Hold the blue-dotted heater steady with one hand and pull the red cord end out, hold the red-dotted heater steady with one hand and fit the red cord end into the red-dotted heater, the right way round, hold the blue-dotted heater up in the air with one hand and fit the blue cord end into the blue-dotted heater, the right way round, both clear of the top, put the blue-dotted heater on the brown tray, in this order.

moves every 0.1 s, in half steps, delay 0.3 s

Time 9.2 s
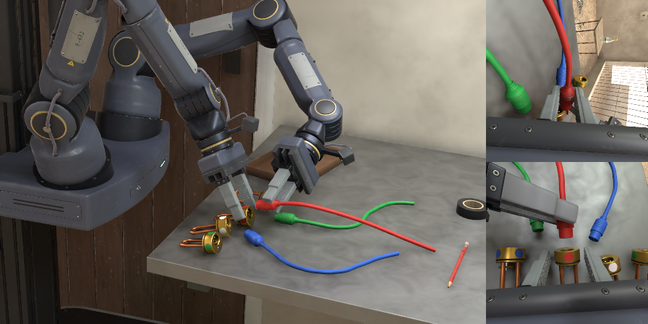C523 R510673591543585469460487409049e447558589 L519665586452547426461413470020e521604696

R498498502500500500460
R498498502500500500460
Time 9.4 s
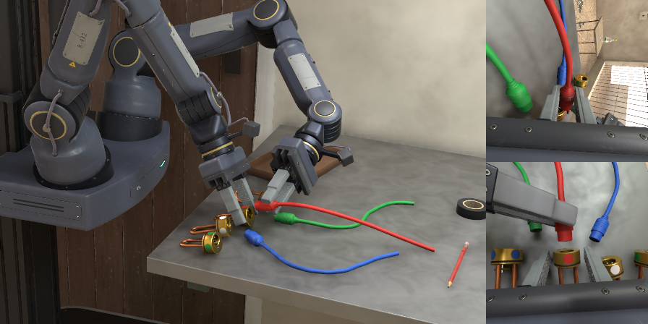C523 R510674591543585469460487409049e448558588 L519665587452547426462413470020e521604696

R498498502500500500460
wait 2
R498498500500500500461
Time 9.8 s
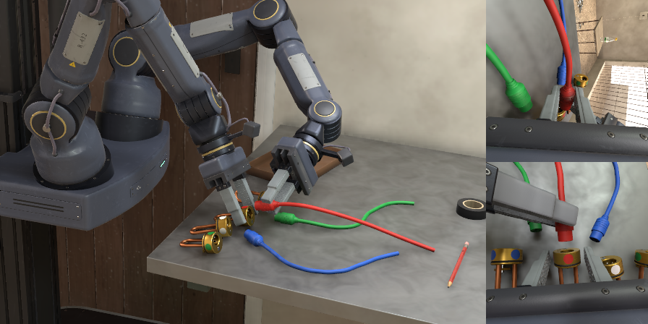C523 R510674591543585469460487409049e448558588 L519665587452547426462413470020e521604696

hold
hold
